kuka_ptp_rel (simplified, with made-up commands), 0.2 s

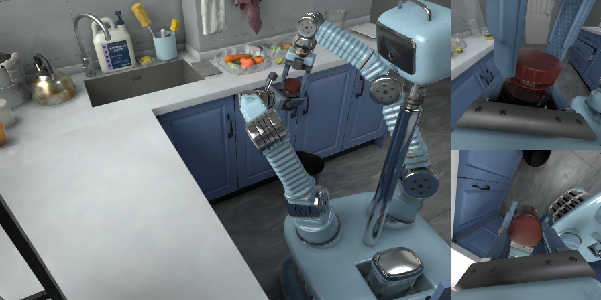R joints -60 38 -15 42 -6 103 -99, 418 124 137, 15 13 -98, -58 -79 -20, 63. L joints -38 -9 -38 119 -120 -58 -116, 435 110 73, 32 -92 -22, -94 -28 -18, 73. Torso joints 247. Camera -644 609 695, 79 -16 -60, -23 -97 -5

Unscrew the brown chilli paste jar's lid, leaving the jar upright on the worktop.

R: PTP_REL {A1 1.31, A2 -0.09, A3 2.88, A4 -0.48, A5 -1.62, A6 0.42, A7 -19.50}
R: GRIP(53.3)
L: GRIP(63.5)
